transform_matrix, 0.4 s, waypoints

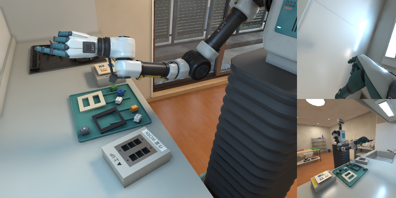R 688 -370 344, 65 -76 -4, 72 60 35, 72, tips 15 -12 123, 15 105 124, 6 44 75, -10 40 66, -22 39 60. Base. Camera 768 357 616, -42 -71 -57, -86 51 0
matrix: 0.239 0.718 0.653 0.688 0.258 0.602 -0.756 -0.370 -0.936 0.349 -0.041 0.344; gripper: 0.072; thumb: 0.015 -0.012 0.123; index: 0.015 0.105 0.124; middle: 0.006 0.044 0.075; ring: -0.010 0.040 0.066; little: -0.022 0.039 0.060
base: 0.000 0.000 0.000

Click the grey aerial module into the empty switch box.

matrix: 0.107 0.890 0.442 0.687 0.443 0.355 -0.823 -0.400 -0.890 0.284 -0.356 0.277; index: 0.015 0.106 0.124; middle: 0.006 0.044 0.074; little: -0.021 0.039 0.060
